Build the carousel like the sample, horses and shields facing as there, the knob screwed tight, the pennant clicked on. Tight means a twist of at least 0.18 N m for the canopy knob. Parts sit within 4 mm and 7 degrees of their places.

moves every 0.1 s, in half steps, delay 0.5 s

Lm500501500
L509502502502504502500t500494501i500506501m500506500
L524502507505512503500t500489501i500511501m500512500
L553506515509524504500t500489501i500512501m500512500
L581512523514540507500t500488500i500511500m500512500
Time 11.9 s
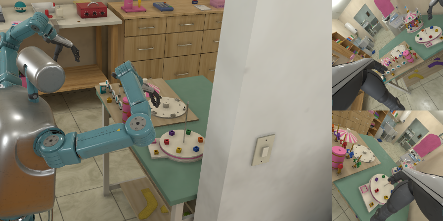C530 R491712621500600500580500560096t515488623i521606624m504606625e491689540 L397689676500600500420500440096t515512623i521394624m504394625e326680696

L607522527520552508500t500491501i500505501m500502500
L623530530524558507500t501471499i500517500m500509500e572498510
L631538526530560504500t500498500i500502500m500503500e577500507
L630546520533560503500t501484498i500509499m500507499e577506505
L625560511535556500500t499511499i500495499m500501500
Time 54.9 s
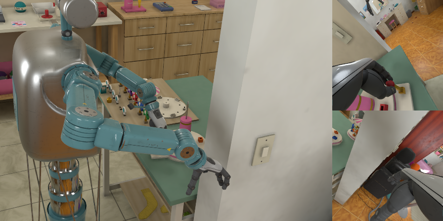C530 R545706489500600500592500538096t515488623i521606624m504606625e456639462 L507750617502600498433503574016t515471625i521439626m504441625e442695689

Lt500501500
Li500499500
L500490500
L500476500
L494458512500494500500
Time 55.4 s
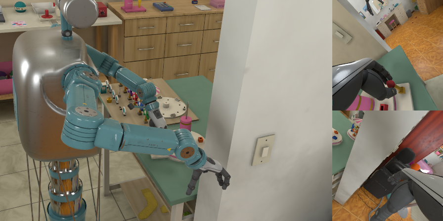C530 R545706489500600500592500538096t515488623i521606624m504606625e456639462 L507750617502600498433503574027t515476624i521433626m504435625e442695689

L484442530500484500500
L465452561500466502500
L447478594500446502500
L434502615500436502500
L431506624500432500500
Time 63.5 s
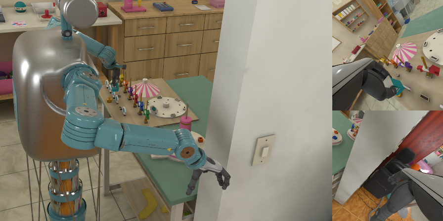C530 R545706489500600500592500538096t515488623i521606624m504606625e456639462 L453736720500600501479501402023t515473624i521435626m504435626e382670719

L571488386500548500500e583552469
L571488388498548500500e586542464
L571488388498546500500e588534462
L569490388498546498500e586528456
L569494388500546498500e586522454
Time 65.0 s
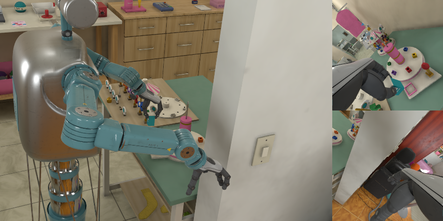C530 R545706489500600500592500538096t515488623i521606624m504606625e456639462 L500738643500600500403500476023t515473624i521435626m504435626e431699694

hold
hold
hold
hold
L502500500504500501500
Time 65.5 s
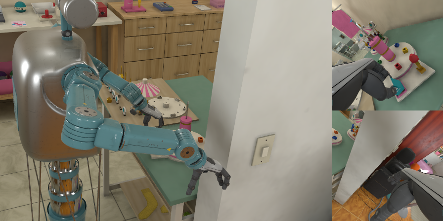C530 R545706489500600500592500538096t515488623i521606624m504606625e456639462 L502754641500600500402500479023t515473624i521435626m504435626e429704691

L502500498510500500500
L502500498512500499500
L502500498512500499500
L502500498512500499500
L502502498510500500500
L502506500506500501500
L500508500t500486497
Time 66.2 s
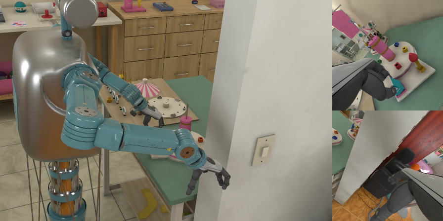C530 R545706489500600500592500538096t515488623i521606624m504606625e456639462 L502754640500600505402501479023t515473624i521435626m504435626e430704689

L500508500
L500508500
L500510498
L500510498
L500510500
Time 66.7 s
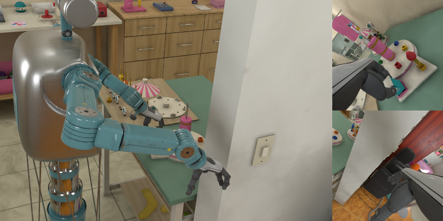C530 R545706489500600500592500538096t515488623i521606624m504606625e456639462 L503754641501599513402503480023t515473624i521435626m504435626e432704687

L500508500
hold
hold
Lt502486497i500509497m500505498
Lt501493499i500504499m500503499
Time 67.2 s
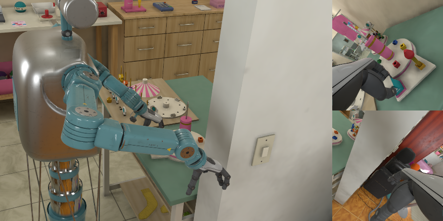C530 R545706489500600500592500538096t515488623i521606624m504606625e456639462 L502757640500599513402503480023t514474624i521436626m504435626e431705686

Lt500501500i500499500m500499500
hold
Lt500501500i500498500m500498500
Lt500502500i500498500m500498500
Lt500503500i500497500m500496500
Lt500508500i500490500m500491500
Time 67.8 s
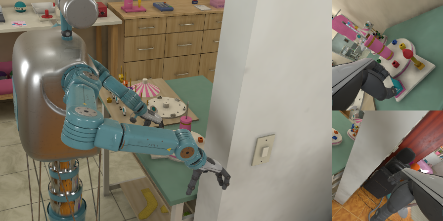C530 R545706489500600500592500538096t515488623i521606624m504606625e456639462 L503757640501599513402503480024t514475625i521436626m504435625e431705686

Lt501510500i500487500m500488500
Lt501507500i500490500
hold
hold
hold
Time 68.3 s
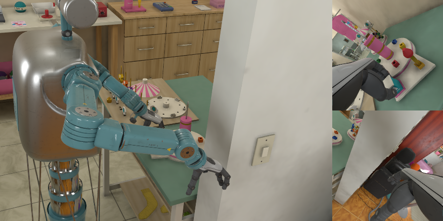C530 R545706489500600500592500538096t515488623i521606624m504606625e456639462 L502758640500599513402503480031t514478625i521432626m504431625e431705686

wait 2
L500492500
L500478500
L499450504e511482514
L498422509e517472521
L494406526500498500500
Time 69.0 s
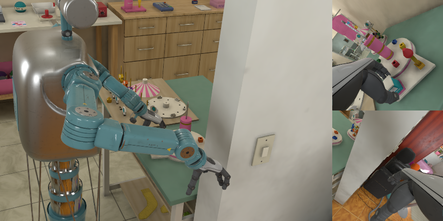C530 R545706489500600500592500538096t515488623i521606624m504606625e456639462 L502758640500599513402503480050t515486625i521421626m504420626e431705686

L485404551500496500500
L473418582500494502500
L465442608498492502500
L460462624498492502500e422446581
L459472628498492500500e411440577
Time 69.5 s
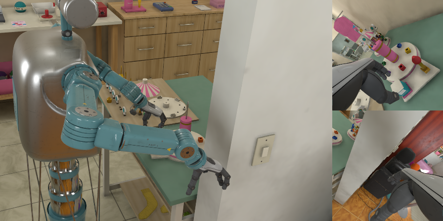C530 R545706489500600500592500538096t515488623i521606624m504606625e456639462 L502743643501599512402503479050t515486625i521421626m504420626e433700691

L459474628498490500500e404436567
L459476628498490500500e404434554
L459474630498492500500
L459476630498492502500
L459476628498490502500
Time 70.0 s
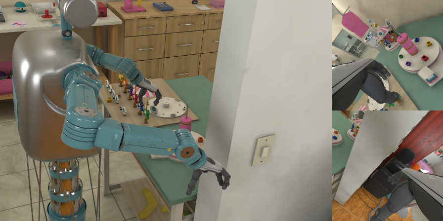C530 R545706489500600500592500538096t515488623i521606624m504606625e456639462 L493728670499599511404502473050t515486625i521421626m504420626e418688709

L460478624498490500500
L466498606498492500500
L476530577498494500500
L487548544
L494546518
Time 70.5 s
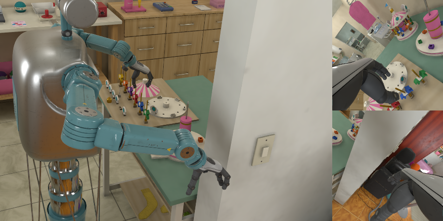C530 R545706489500600500592500538096t515488623i521606624m504606625e456639462 L483722703497600509406501465050t515486625i521421626m504420626e394670720

L499530504
hold
hold
hold
hold
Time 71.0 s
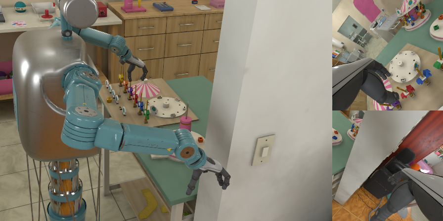C530 R545706489500600500592500538096t515488623i521606624m504606625e456639462 L477727720497600508408500461050t515486625i521421626m504420626e385664721

L500514500t500495500i500504500m500504500
L498534500498500498500t500489500i500509500m500509500
L498560502t500488500i500512500m500512500
L497578507t500496499i500503499m500501499
L497584505t500492498i500506499m500503499
L497576505t500497500i500503500m500504500
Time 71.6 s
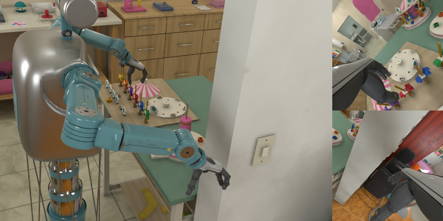C530 R545706489500600500592500538096t515488623i521606624m504606625e456639462 L477730720497600508408500461049t515485625i521421626m504421626e386666720

L498556502t500496500i500505500m500504500
L500536502t501493499i500506499m500504500
L500518502t500501500i500501500m500501500
Li500499500m500501500
Li500497501
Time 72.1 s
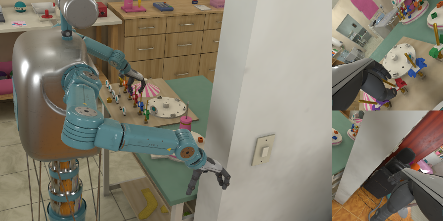C530 R545706489500600500592500538096t515488623i521606624m504606625e456639462 L477747721497600507408500461029t515473624i521431625m504429625e387672719

hold
Li500499500
Lt500496500i500506500m500505500
hold
Lt500496500m500505500
